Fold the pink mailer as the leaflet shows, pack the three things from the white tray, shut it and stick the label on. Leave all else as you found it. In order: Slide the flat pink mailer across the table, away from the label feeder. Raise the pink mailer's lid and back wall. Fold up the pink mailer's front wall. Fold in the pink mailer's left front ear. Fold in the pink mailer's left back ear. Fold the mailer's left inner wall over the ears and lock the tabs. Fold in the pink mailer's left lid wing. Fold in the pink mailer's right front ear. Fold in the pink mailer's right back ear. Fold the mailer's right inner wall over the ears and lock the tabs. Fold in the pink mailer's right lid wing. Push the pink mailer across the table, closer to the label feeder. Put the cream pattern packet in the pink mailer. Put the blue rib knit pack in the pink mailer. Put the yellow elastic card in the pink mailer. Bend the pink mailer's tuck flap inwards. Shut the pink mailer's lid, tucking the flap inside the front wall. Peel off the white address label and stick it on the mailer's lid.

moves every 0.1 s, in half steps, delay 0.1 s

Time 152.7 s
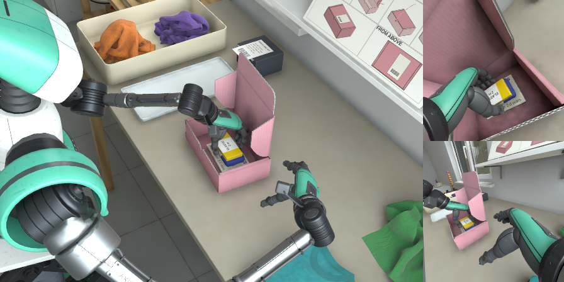C544 R541738457450567555553474581096t515488623i521605624m504606626r488607622l472605602e483729368 L514761510500600501409500460059t515490625i521417625m504415625r487416622l472415610e416738533

Lm500503500
hold
hold
R502518519496512506500 L496458497t500495500i500505500m500505500r500506500l500505500
R505538539492526511500 L490416493t500489500i500511500m500510500r500511500l500511500
R501550559490530516500 L484394490501500497500t500489500i500512500m500512500r500512500l500511500
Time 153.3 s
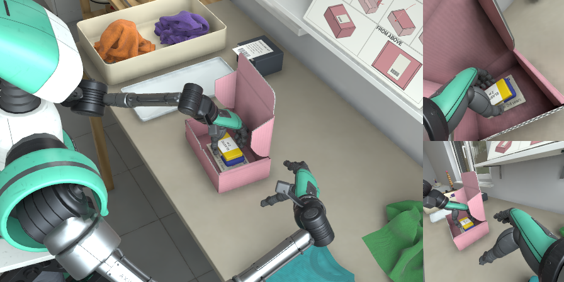C544 R541739458450567556556475579096t515488623i521605624m504606626r488607622l472605602e483729368 L513758510500600501409500460058t515490625i521417625m504416625r487416622l472414610e417737533

R497552568489526519500 L479398488500500496500t500489500i500510500m500511500r500505500l500510500
R488554574490516522500 L482396484499502489500t500497500m500505500r500505500l500504500
R483552577493506523500 L490394483499502483500t500497500m500503500l500503500e528474507
R474544576495496522500 L496396482499500483500i500502500e532470503
R471532571496492520500 L502400481499500485500t501494498i500504499m500503499e539468497
